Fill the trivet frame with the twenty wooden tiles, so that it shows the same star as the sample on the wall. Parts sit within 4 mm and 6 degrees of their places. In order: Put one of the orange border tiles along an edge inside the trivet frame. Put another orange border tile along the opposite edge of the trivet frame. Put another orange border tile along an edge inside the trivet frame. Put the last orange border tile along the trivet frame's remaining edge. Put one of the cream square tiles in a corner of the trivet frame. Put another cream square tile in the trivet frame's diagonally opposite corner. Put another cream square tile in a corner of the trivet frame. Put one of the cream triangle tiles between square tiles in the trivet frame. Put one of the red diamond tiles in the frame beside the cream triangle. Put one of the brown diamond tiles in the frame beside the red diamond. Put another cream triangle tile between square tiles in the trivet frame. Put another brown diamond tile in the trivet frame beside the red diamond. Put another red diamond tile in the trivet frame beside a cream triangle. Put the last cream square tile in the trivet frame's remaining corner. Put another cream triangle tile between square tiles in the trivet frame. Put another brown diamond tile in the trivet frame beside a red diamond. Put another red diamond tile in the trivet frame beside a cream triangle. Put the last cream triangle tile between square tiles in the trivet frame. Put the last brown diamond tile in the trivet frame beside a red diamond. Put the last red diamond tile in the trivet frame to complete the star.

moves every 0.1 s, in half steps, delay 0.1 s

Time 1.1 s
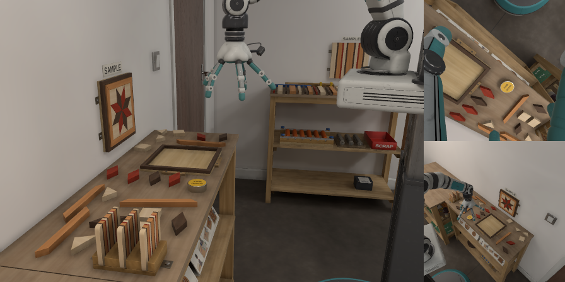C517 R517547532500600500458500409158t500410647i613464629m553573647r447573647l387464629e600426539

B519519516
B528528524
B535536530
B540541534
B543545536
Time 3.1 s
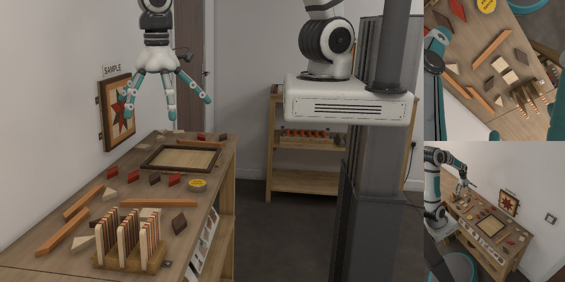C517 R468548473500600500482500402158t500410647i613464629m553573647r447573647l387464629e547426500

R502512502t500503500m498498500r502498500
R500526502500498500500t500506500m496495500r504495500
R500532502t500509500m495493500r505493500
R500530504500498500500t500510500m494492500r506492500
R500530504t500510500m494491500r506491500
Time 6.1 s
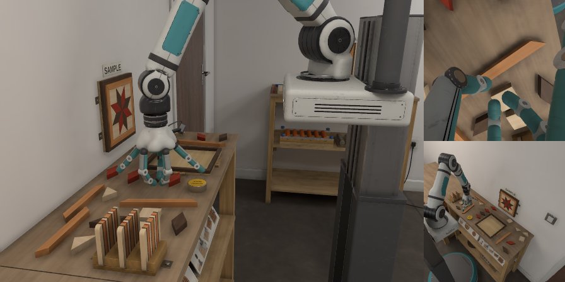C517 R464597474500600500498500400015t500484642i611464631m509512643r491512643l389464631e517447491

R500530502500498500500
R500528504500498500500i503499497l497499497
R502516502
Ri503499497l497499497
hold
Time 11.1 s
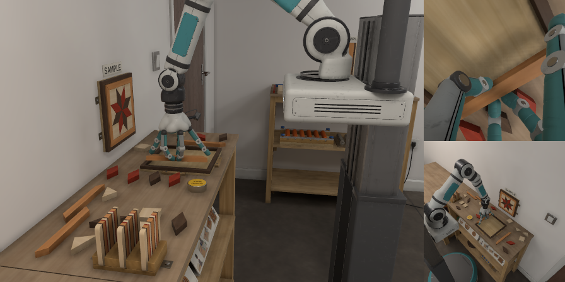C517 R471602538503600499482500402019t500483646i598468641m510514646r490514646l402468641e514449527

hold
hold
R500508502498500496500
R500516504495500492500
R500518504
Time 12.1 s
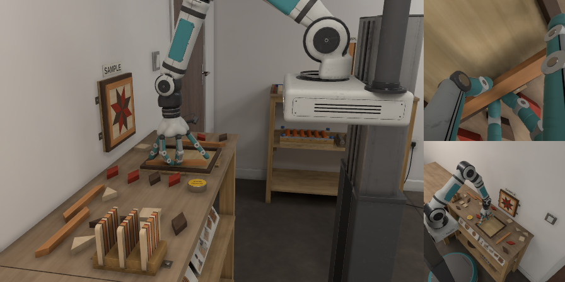C517 R470606538507600498482499402019t500483646i598468641m510514646r490514646l402468641e511453528

R498502502
R500504502500500504500
R502504500500500506500
R504502500501500508500
R504500500503500508500
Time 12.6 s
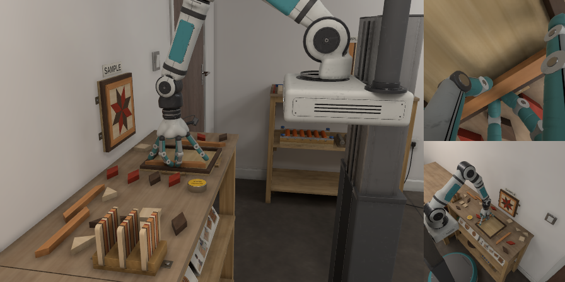C517 R469608538504600498482498402019t500483646i598468641m511514646r490514646l402468641e511453528

R506498502502500506500
R506498500500500504500m499493497r500494497
hold
R502498502
hold
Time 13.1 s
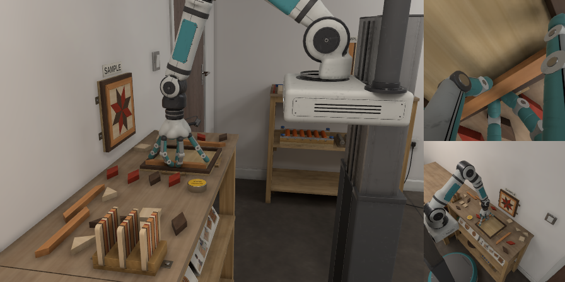C517 R470608538500600499482499402019t500483646i598468641m510514646r490514646l402468641e512452528

Rt500506497m500495498r500495498
Rt500502499i501500500m500498499r500498499l499500500
Rt500499500m500501500r500501500
Rm501501500
Rm501501500r499501500
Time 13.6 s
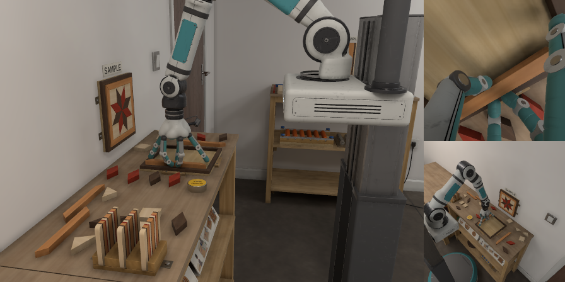C517 R470608538500600499482499402021t500481647i598468641m511515646r489515646l402468641e512452528

Rt500499500i499500501m501501500r499501500l501500501
Rt500497500m502502500r497502500
Ri499500501r498502500l501500501
Ri505498496m502502500l495498496
Rt500499500i510497492r499502501l490497492
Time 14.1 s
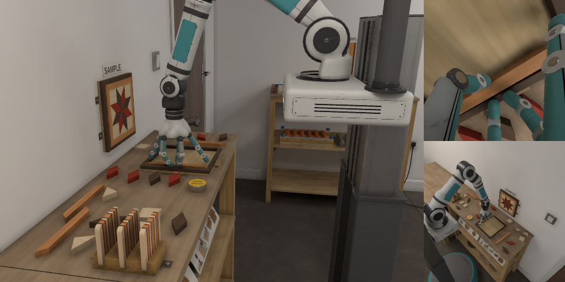C517 R470608538500600499482499402027t500478647i598468641m513517646r487517646l402468641e512452528

R502498500498500500500t500499500i508497494l492497494
R502500500488500503500i513496489m501501501l487496489
R502502500476502504500l490497491
R502502502470502506500i507498494m500501500l493498494
R502502504468500506500i506498494l494498494
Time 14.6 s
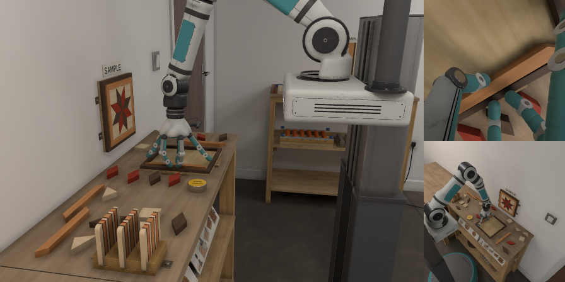C517 R470608537497599484481484403030t500477647i608465633m514518647r487518647l392465634e512454533

R500500500478500505500i504499496l496499496
R500500494i503499497l496499496
hold
R502498498i502499498l496499496
R502496504502498500500i504499496
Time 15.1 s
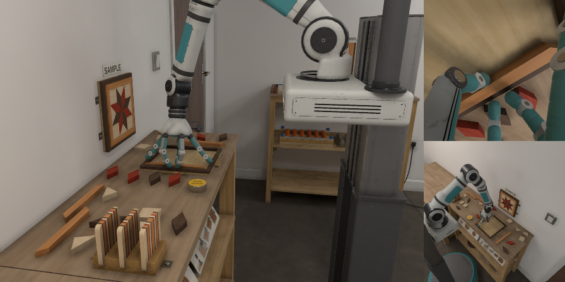C517 R469608536495597475482475405030t500476647i610464632m513519646r487518647l390465632e512455536

R502494506506500500500
R502486504512500497500
R504476500518500497500
R502470496524500494500i502499498
R502470496528500494500
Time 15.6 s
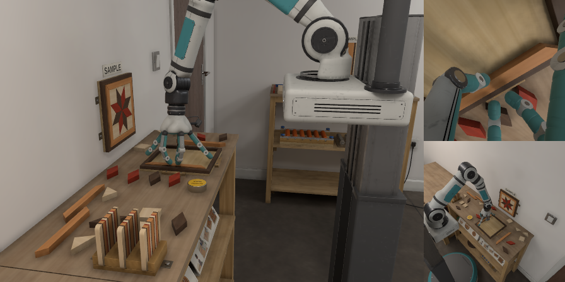C517 R470605537497599485482485403030t500477647i610464632m513519646r487518647l391465633e514452533

R500480498520500497500
Ri504499496
hold
hold
R507496520t500499500m501501500r499502500
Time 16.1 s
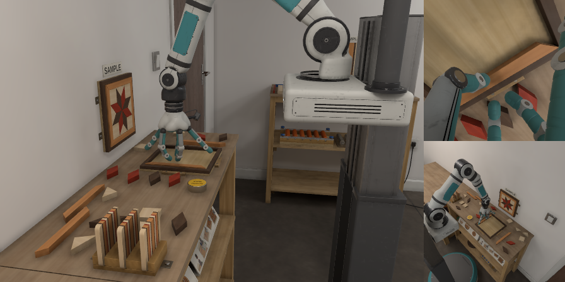C517 R469602537500600497481497402030t500477647i611464631m513519646r487518647l391465633e515448527

R513494541
R518492565r499501500
R521490581
R524492593502502500500
R527494598
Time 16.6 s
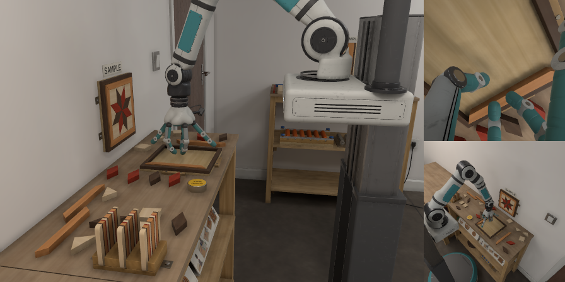C517 R474600555500600497481497402033t500476647i611464631m514520646r486520647l391465633e519448537

R527496600502502500500
R529500602502502500500
R529504600504502500500
R527506600504502500500
R525508599
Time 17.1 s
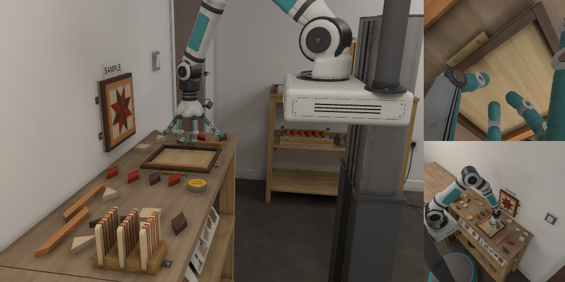C517 R480600579500600498479498402033t500476647i611464631m514520646r486520647l391465633e523450548

R527510598502502500500
R526512588
R521512577502502500500
R516510557
R511508541
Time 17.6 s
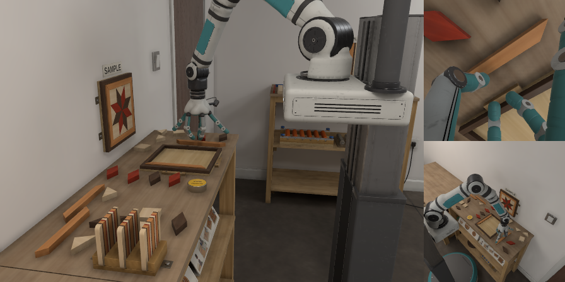C517 R487604605500600499478499403033t500476647i611464631m514520646r486520647l391465633e527458563

R505502522
R504500504502500500500
R502498498
hold
hold
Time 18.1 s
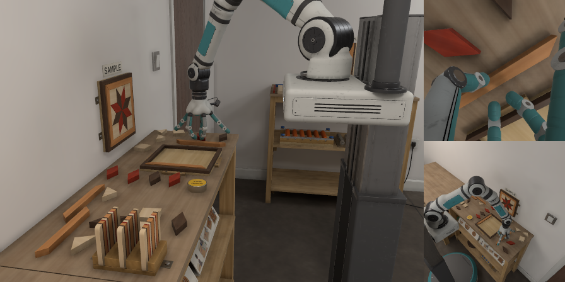C517 R487605607500600500478500402033t500476647i611464631m514520646r486520647l391465633e528459564

hold
R502498498
R502498496
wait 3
R502512500
R502526500500502500500
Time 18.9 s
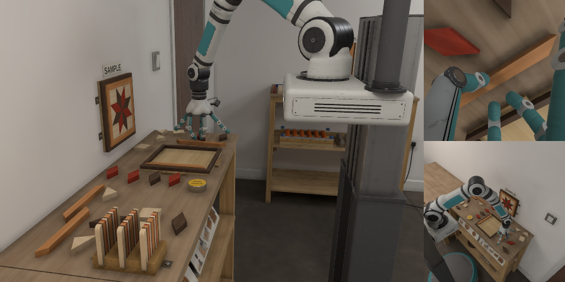C517 R487605607500600500478500402033t500476647i611464631m514520646r486520647l391465633e527460565

R502530500
R502524498
R502514498
R502506498
R502502498
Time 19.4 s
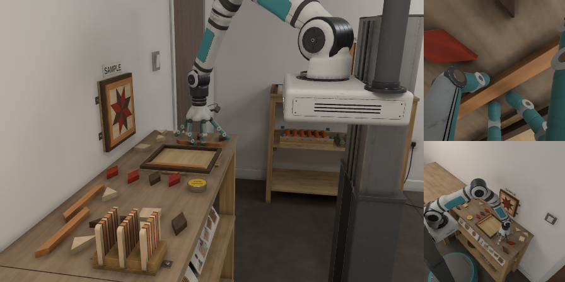C517 R487611607500600500477500403033t500476647i611464631m514520646r486520647l391465633e526463566

hold
hold
hold
Rt500504500i502499498m498498500r502497500
R502498500t500505500m497496500r503496500
Rt500505500r503496500
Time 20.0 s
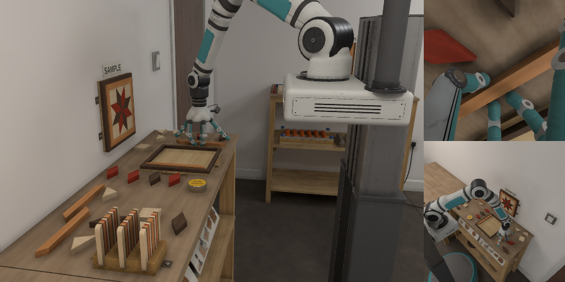C517 R487612607500600500477500403028t500479647i611464631m513518646r487518647l391465633e526464567

Rt500505500m497496500r503496500
Rt500504500m497496500r503496500
Rt500503499m499499499r502498499
Rt500505497i499500500m498497498r503496497l498499498
Rt500508495i496501503m497494496r504494496l502500501
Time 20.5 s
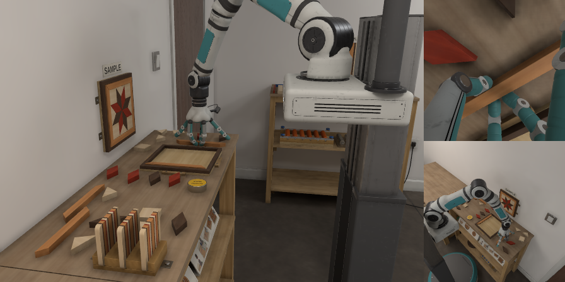C517 R487612607500600500477500403021t500482647i611464631m511515646r490515647l391465633e526464567

R502490498t500508495i494502505l505501504
R502474498t500508496i494502504m496494497r504493497l506502504
R497466486i497501503l504501503
R489468461500498498500i498501501
R482472439m497494497r503493496
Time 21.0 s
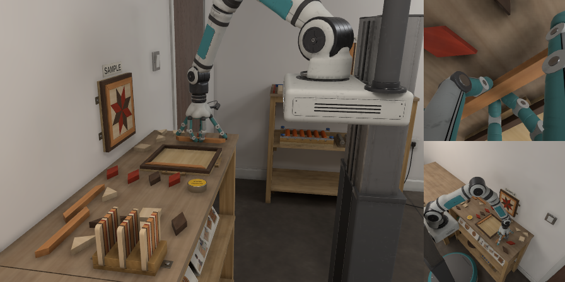C517 R487607605500600500477500403019t500483646i600467640m510514646r490514647l401468640e527461565

R477474429500498496500i499501501l499500499
R479480429500496496500i495502503m498495497
R482490435
R484498445498498498500t500509496i498500501r502494497
R487502457498498498500i498500501
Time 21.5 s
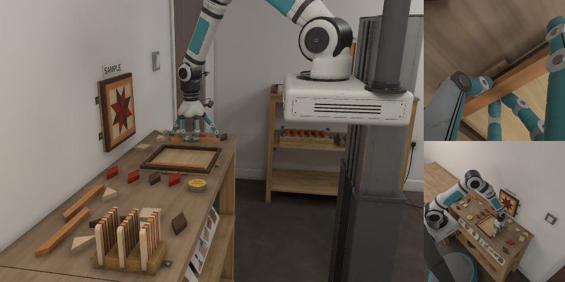C517 R480603586503600500480500402018t500483646i595469643m509514645r490514646l404469643e522454553

R492502472t500509495i498501501m499495498
hold
hold
Ri498500501m499494498r502493497l496499497
R502498500
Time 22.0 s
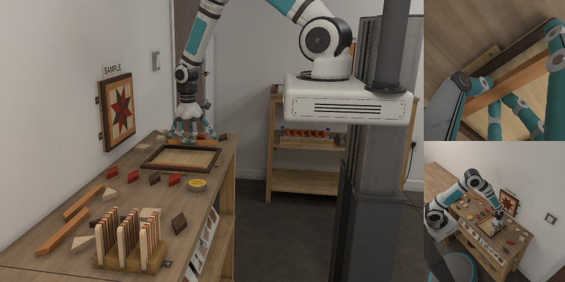C517 R479603583504600499480500402018t500483646i593470644m510514646r490514646l404469643e521454552

R502502500500500498500
R502510504498498496500
R502514504498498494500
R502514502
R500508500
